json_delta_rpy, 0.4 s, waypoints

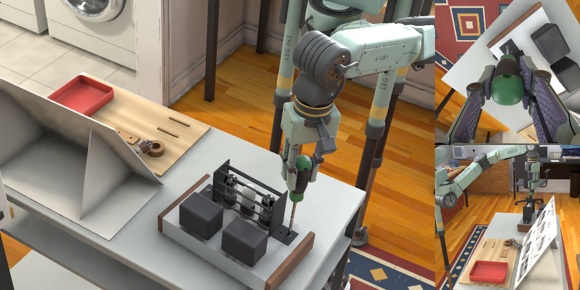R 764 127 224, 0 -1 -100, 67 -74 1, 31. Base. Camera 1631 356 1037, -69 -32 -65, -45 89 4

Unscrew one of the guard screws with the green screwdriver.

{"arm": {"position": {"x": -1.5, "y": 0.4, "z": -0.9}, "rotation": {"roll": 0.3, "pitch": -0.1, "yaw": 54.4}, "grip": 0.16}, "base": {"forward": 0.0, "left": 0.2, "turn_left": 0.0}}
